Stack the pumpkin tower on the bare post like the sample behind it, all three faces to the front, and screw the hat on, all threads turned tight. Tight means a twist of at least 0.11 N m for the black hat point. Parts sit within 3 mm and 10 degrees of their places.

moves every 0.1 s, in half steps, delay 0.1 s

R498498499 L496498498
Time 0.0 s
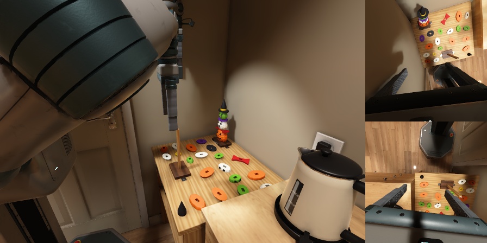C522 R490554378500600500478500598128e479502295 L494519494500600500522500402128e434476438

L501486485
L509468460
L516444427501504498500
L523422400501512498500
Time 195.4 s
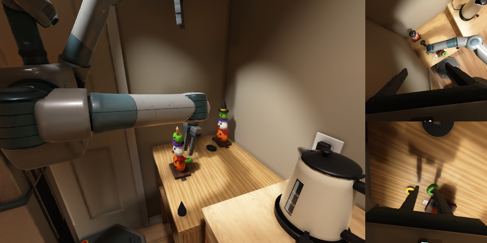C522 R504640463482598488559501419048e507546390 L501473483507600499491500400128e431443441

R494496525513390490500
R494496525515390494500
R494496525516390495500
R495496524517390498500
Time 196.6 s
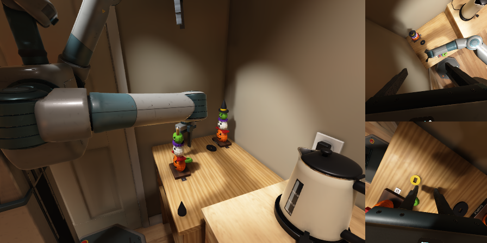C522 R502639474495600504568500574052e508546390 L501473483507600499491500400128e431443441

R499498464510394523500
R500496447508404526500
R504498425506420529500
R505502411502446524500
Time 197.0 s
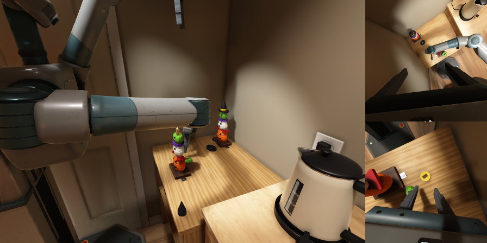C522 R501639469481598503517501599052e510550385 L501473483507600499491500400128e431443441

R506502412501470518500e529512439
R504502435
hold
R499500484
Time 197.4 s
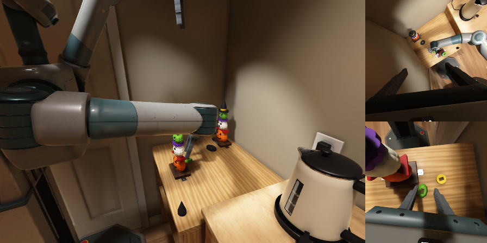C522 R503639457470596498494500600052e514552376 L501473483507600499491500400128e431443441

hold
hold
hold
R500514497
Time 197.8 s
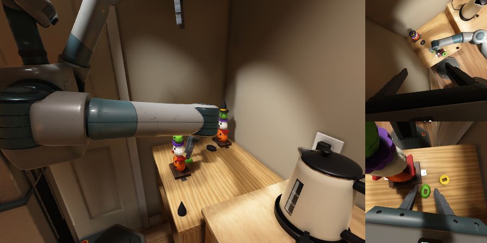C522 R503640455470595498493500600052e515552374 L501473483507600499491500400128e431443441

R498528499500498500500
R498536499
R498536499
R498526499500500500500
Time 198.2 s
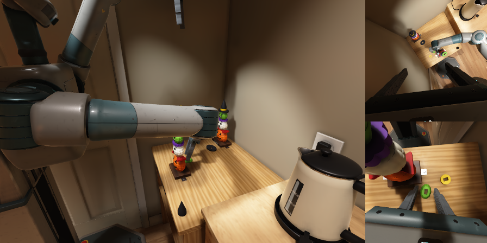C522 R503643455469595497493500600052e514554375 L501473483507600499491500400128e431443441

R498518499
hold
R498504499
hold
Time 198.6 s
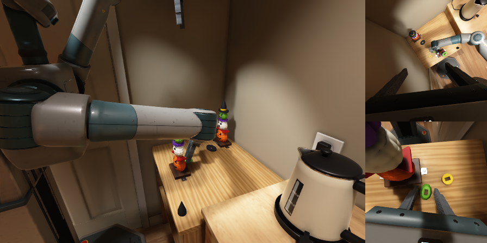C522 R503647455469595497493500600052e513556376 L501473483507600499491500400128e431443441

R498500499500500500485
R498498499
hold
hold
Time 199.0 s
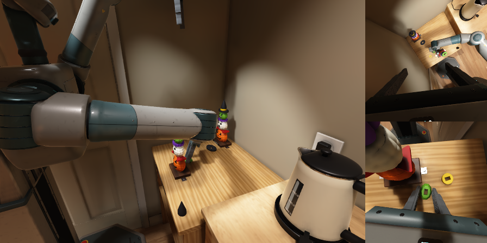C522 R503647455469595497493500600038e513556376 L501473483507600499491500400128e431443441

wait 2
R500502500500512500500
R502502501500526500500
R505502504500546500500
R508502506502564501500
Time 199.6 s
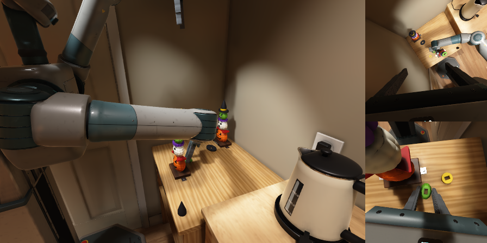C522 R503647455469595499497500600038e513557375 L501473483507600499491500400128e431443441

R511500508502580501500
R514500508500590500500
R514500508500590500500
R514500508500584500500
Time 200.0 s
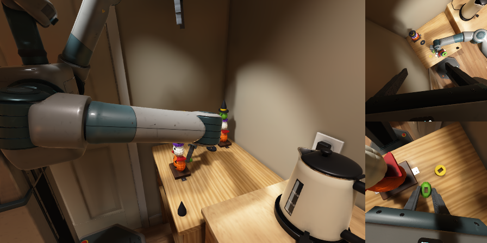C522 R505647456471595510534500594037e516557368 L501473483507600499491500400128e431443441

R512500507502572501500e513490470
R509498504502556501500e510490477
R506498502500536500500
R502498501500520500511
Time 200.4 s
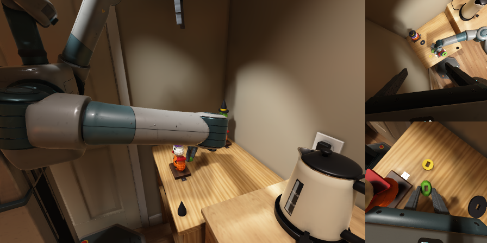C522 R507647457477595521569500573037e518555362 L501473482507600499491500400128e431443441

hold
hold
hold
hold
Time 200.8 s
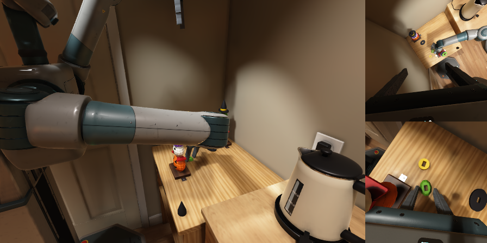C522 R508647457479595523575500566048e519554361 L501473483507600499491500400128e431443441

R498492499
R498486499
R498472499
R498462499
R497468500
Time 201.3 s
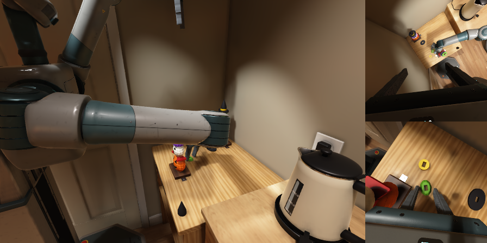C522 R508645457479595523575500566048e519553361 L501473483507600499491500400128e431443441

R497480500
R497490500
hold
hold
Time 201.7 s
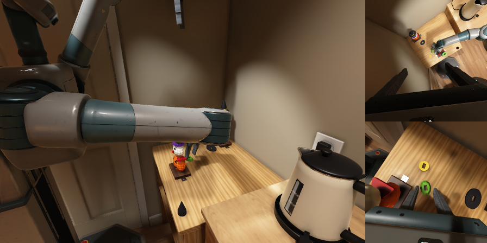C522 R508642458479595523575500566048e520551361 L501473483507600499491500400128e431443441

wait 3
R498490499502492514500
R499482502504482531461
R498478499504476548500
R498476496504470558500
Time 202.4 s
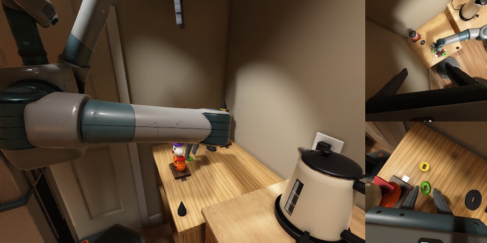C522 R508640458473594523573504569033e519553361 L501473483507600499491500400128e431443441

R496474495501472558500
R495470494499474552500
R494472495498482536500
R495480496499488522500
